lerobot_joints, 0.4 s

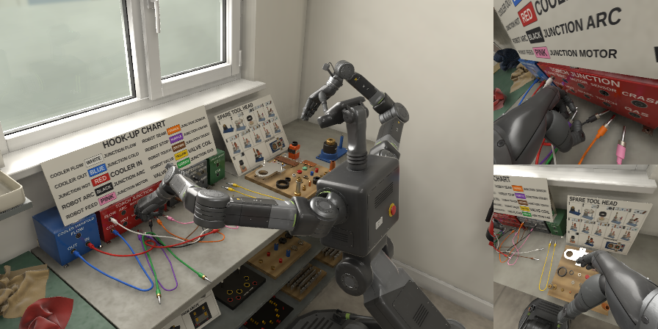R joints 143 72 -88 101 -58 95 -121, 396 -281 331, -27 55 -79, 94 -3 -34, 96, tips 15 -12 123, 21 106 124, 4 106 125, -13 107 122, -28 104 102. L joints 120 52 -119 82 -114 64 -84, 656 404 56, 17 -14 -98, -60 -80 1, 8, tips 18 -31 107, 18 -64 107, 6 -43 74, -10 -40 66, -21 -39 60. Torso joints 169. Base. Camera -429 1182 974, 56 -69 -47, -77 -64 2
{"right_j1.pos": 143.3, "right_j2.pos": 71.7, "right_j3.pos": -88.1, "right_j4.pos": 101.1, "right_j5.pos": -58.1, "right_j6.pos": 95.2, "right_j7.pos": -121.2, "right_grip.pos": 100, "right_thumb_x.pos": 15.0, "right_thumb_y.pos": -12.0, "right_thumb_z.pos": 123.1, "right_index_x.pos": 21.1, "right_index_y.pos": 105.6, "right_index_z.pos": 124.2, "right_middle_x.pos": 4.0, "right_middle_y.pos": 106.3, "right_middle_z.pos": 125.3, "right_ring_x.pos": -12.5, "right_ring_y.pos": 106.7, "right_ring_z.pos": 121.6, "right_little_x.pos": -28.1, "right_little_y.pos": 104.4, "right_little_z.pos": 102.2, "left_j1.pos": 119.6, "left_j2.pos": 51.7, "left_j3.pos": -118.8, "left_j4.pos": 82.1, "left_j5.pos": -114.3, "left_j6.pos": 64.1, "left_j7.pos": -83.7, "left_grip.pos": 9, "left_thumb_x.pos": 17.8, "left_thumb_y.pos": -30.6, "left_thumb_z.pos": 106.6, "left_index_x.pos": 18.1, "left_index_y.pos": -64.1, "left_index_z.pos": 107.5, "left_middle_x.pos": 6.0, "left_middle_y.pos": -43.5, "left_middle_z.pos": 74.1, "left_ring_x.pos": -9.8, "left_ring_y.pos": -40.2, "left_ring_z.pos": 66.3, "left_little_x.pos": -21.3, "left_little_y.pos": -39.4, "left_little_z.pos": 59.7, "t1.pos": 169.4, "forward.pos": 0.0, "left.pos": 0.0, "turn_left.pos": 0.0}

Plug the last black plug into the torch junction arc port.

{"right_j1.pos": 143.4, "right_j2.pos": 71.7, "right_j3.pos": -88.1, "right_j4.pos": 101.1, "right_j5.pos": -58.1, "right_j6.pos": 95.3, "right_j7.pos": -121.1, "right_grip.pos": 100, "right_thumb_x.pos": 14.9, "right_thumb_y.pos": -12.0, "right_thumb_z.pos": 123.1, "right_index_x.pos": 21.1, "right_index_y.pos": 105.6, "right_index_z.pos": 124.3, "right_middle_x.pos": 3.9, "right_middle_y.pos": 106.3, "right_middle_z.pos": 125.3, "right_ring_x.pos": -12.6, "right_ring_y.pos": 106.7, "right_ring_z.pos": 121.6, "right_little_x.pos": -28.2, "right_little_y.pos": 104.3, "right_little_z.pos": 102.2, "left_j1.pos": 114.8, "left_j2.pos": 49.0, "left_j3.pos": -121.4, "left_j4.pos": 79.5, "left_j5.pos": -117.4, "left_j6.pos": 59.0, "left_j7.pos": -78.5, "left_grip.pos": 9, "left_thumb_x.pos": 17.8, "left_thumb_y.pos": -30.6, "left_thumb_z.pos": 106.6, "left_index_x.pos": 18.1, "left_index_y.pos": -63.9, "left_index_z.pos": 107.5, "left_middle_x.pos": 5.7, "left_middle_y.pos": -44.0, "left_middle_z.pos": 73.9, "left_ring_x.pos": -9.8, "left_ring_y.pos": -40.2, "left_ring_z.pos": 66.3, "left_little_x.pos": -21.1, "left_little_y.pos": -39.4, "left_little_z.pos": 59.8, "t1.pos": 168.9, "forward.pos": 0.1, "left.pos": 0.0, "turn_left.pos": 0.0}
